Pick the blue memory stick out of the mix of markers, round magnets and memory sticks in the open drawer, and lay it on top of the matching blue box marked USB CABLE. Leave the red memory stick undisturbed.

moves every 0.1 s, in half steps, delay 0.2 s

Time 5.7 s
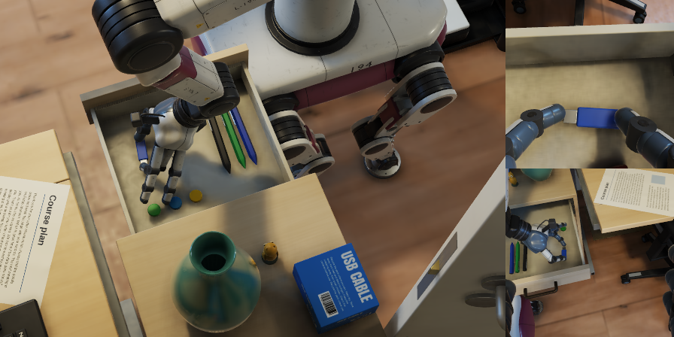C567 R423763464511564424402496483126t500425645i523574647m500574647r477574647e433677568 L457852408442581489480499598042t500531645i523398629m500471646r477398629e468731397

hold
Lt500497500m500503500
Lt500495500m500505500
hold
Lt500495500m500505500
Lt500495500m500499500
Lt500495500
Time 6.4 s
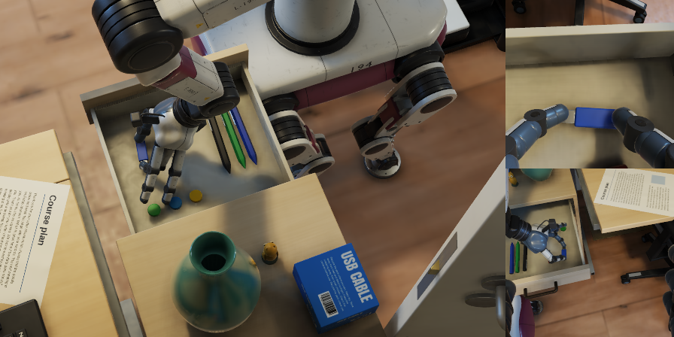C567 R423763464511564424402496483126t500425645i523574647m500574647r477574647e433677568 L457852408442581489480499598037t500528645i523398629m500474647r477398629e468731397

Lt500495500
Lt500495500m500501500
Lt500499500m500501500
Lt500497499i500502502m500507498r500502502
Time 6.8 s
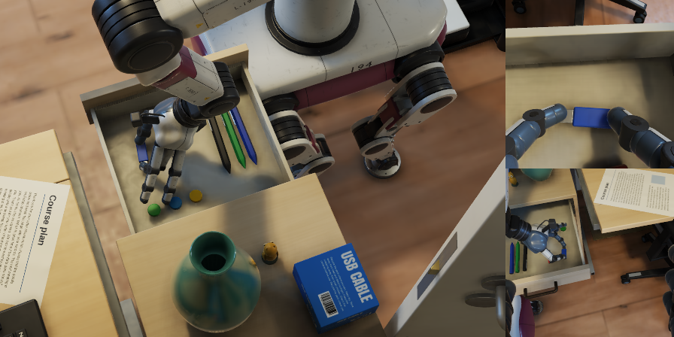C567 R423763464511564424402496483126t500425645i523574647m500574647r477574647e433677568 L457852408442581489480499598034t500524645i523398629m500472647r477398629e468731397

Lt500496499i500505505m500509498r500505505
Li500506505r500506505
L500500500i500506505m500508498r500506505
Lt500497499i500505504m500507499r500505504
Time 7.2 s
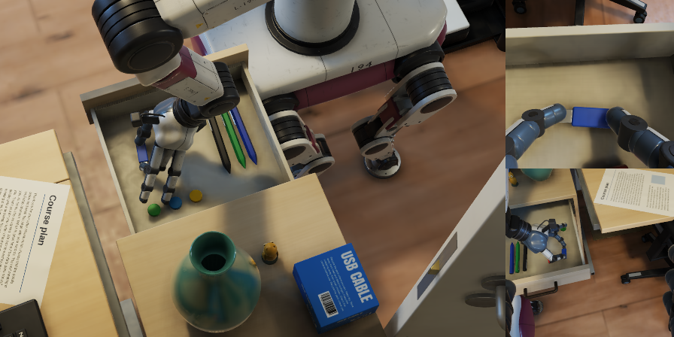C567 R423763464511564424402496483126t500425645i523574647m500574647r477574647e433677568 L457852408442581489480499598034t500523645i523400632m500472647r477400632e468731397

Li500504503r500504503
hold
L500492500m500506498
L502482499
